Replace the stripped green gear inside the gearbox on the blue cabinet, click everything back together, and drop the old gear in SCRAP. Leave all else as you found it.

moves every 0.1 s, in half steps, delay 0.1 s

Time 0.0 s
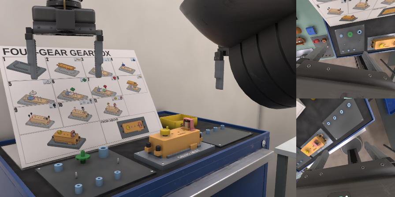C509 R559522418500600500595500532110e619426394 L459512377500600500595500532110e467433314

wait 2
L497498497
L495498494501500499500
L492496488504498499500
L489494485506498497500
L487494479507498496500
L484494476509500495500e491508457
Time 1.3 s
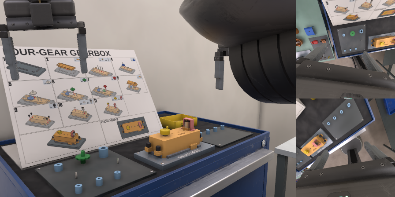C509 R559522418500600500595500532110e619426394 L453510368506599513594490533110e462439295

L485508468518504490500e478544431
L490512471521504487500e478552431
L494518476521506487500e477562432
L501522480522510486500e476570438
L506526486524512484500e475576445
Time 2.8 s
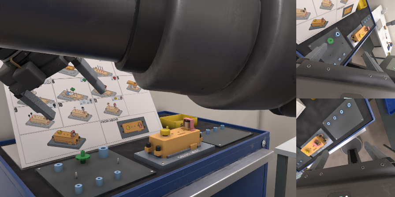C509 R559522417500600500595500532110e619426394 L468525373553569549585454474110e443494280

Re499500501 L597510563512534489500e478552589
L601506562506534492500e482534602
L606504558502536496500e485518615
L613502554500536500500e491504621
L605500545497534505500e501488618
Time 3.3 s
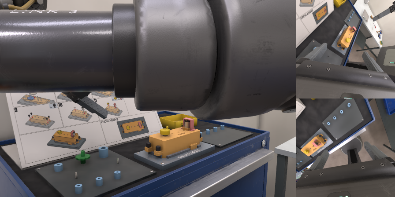C509 R559522417500600500595500532110e619426394 L491527388570562536570451449110e439502305

L599498535497534511500e507466612
L591496526496532517500e511454608
L581494519495530521500e519438602
L573498512494528524500e525430593
L560500507496524528500e534418583
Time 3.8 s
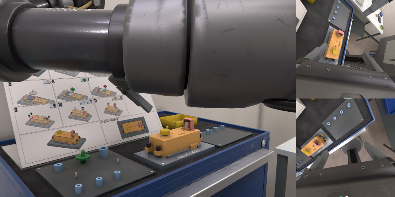C509 R559522418500600500595500532110e619426394 L513527395569571515560456433110e442491330

L548500505496522531500e537410571
L534498502495518534500e543406563
L523498498495514534500e547406552
L511498498497512535500e550406541
L503496497497510535500e552406531
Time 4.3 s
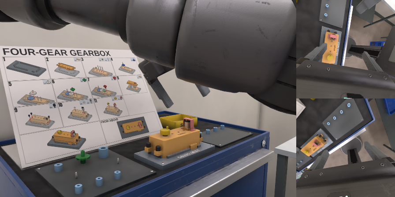C509 R559522418500600500595500532110e619426394 L523527396549587502558468425110e452469344

L493494498498506534500e553412523
L487492498498504534500e553414514
L482492498500502533500e551422508
L479490497500500530500e551428503
L476486497501498528500e547436498
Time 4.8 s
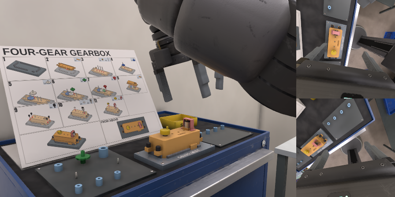C509 R560522418500600500595500532110e619426394 L520525396524597499562484423110e464450347

L476486497501498526500e544442495
L478486496502498523500e540450494
L479488497500498518500e534458493
L482488498501496516500e529466493
L485490498501496513500e523474496
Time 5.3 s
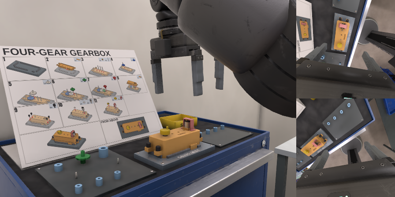C509 R560522418500600500595500532110e619426394 L515522395506600500565496424110e473438346

L489492499501498510500e517482495
L493496498e511490498
L497498500
hold
hold
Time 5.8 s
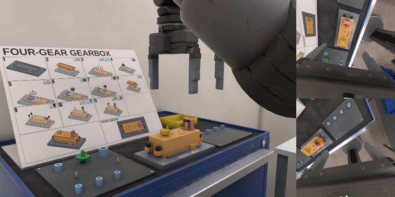C509 R560522418500600500595500532110e619426394 L513521395500600500566500425110e475436345

R497502500500522500460 L504516510500500500460
R494504500500544500460 L509532519500500500460
R492506500500564500460 L513556526500500500460
R490508501500572500460e498522531 L513568529500500500469
R487510501500580500460e497526535 L510566520
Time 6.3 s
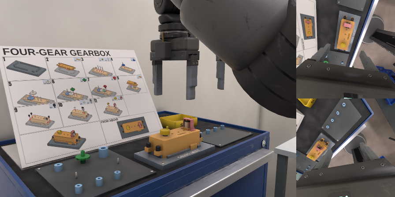C509 R558522417500600500600500503071e619428397 L514528398500600500566500425077e476440353

R484510501500586500460 L505550512
R483512499500592500469 L501526501
R480512496500598500500
R478514496500600500500
R476516497500604500500
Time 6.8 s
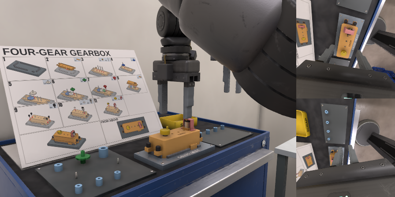C509 R554525417500600500576500435019e616435404 L515536400500600500566500425068e476444357

R476518500500608500500 L501500501
R475518499500610500500
R473518500500612500500
R473520497501614499500
R476520497500616494500
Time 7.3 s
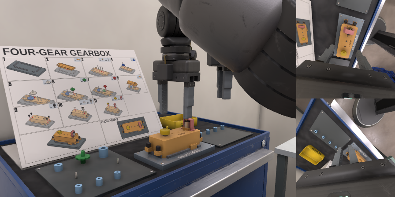C509 R548529417500600499497499400019e610444409 L515536400500600500566500425068e476444357

R478522496496616490500e458538498
R479522495492612488500e458540498
R479522492491612490500e463544504
R478522490489610491500e475542511
R478524490486610494500e488536516
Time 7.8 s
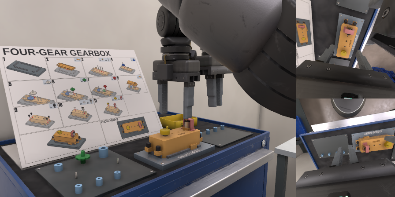C509 R543534416505600492418500443019e601454409 L515536400500600500566500425068e476444357

R481522490485604495500
R484522491485600498500e518540541
R484518491484596501500e530538548
R484518491484592503500e541540555
R486516494486584505500
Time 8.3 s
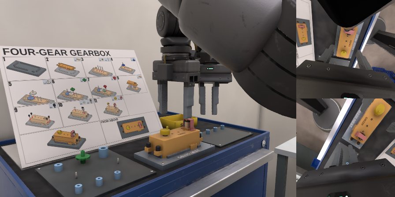C509 R538540413495598479402500522019e605463418 L515536400500600500566500425068e476444357

R488514495485578508500
R489510497487572509500
R489508497488562511500
R492506497493540507500
R495506497
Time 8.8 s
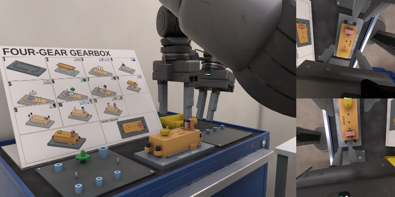C509 R535543413476594477431500572019e615474429 L515536400500600500566500425068e476444357

R497504497
hold
hold
hold
hold
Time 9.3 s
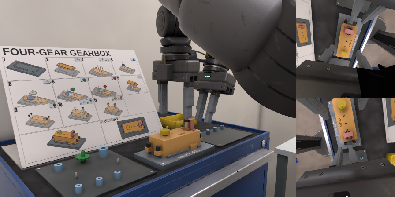C509 R535543412474594477434500575019e615474429 L515536400500600500566500425068e476444357

hold
R495514497 L500516500
R490530492 L500534500
R489542491 L500556500
R492540494 L499564501e497532527
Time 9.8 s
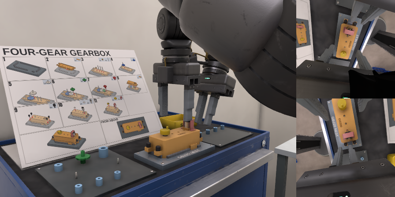C509 R534547411474594477434500575019e613477429 L515540400500600500566500425068e475447359

R496532496 L500558500
R500518497 L500542500
R501508499 L501522499
hold
R500500500
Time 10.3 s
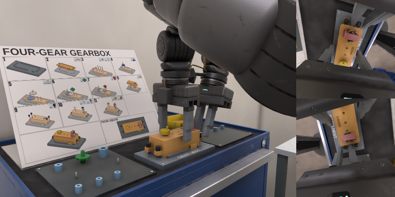C509 R533552411474594477434500575019e612480430 L515551400500600500566500425068e474452363

L500500500500500500478
hold
hold
hold
L500502500
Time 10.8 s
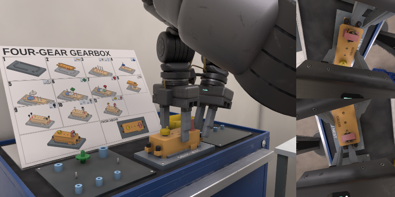C509 R533552411474594477434500575019e612480430 L515551400500600500566500425053e474452363

L500510500500498500492
L500520500
L500522500
hold
hold
hold
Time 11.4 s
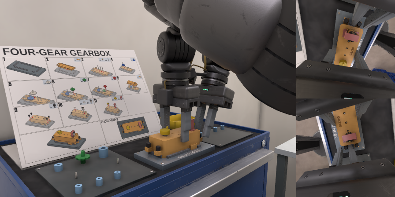C509 R533552410474594477434500575019e612480430 L515551400500600500566500425053e474452363

hold
hold
hold
R497500505
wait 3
R498502504500500500481
hold
hold
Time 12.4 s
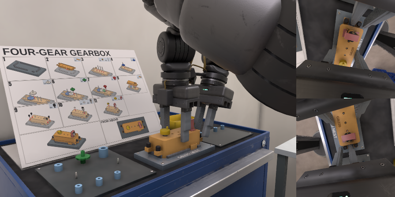C509 R533552411474594478434500575019e612480430 L515551400500600500566500425053e474452363

hold
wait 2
R499500501
R499496501
R499490501
R499484501
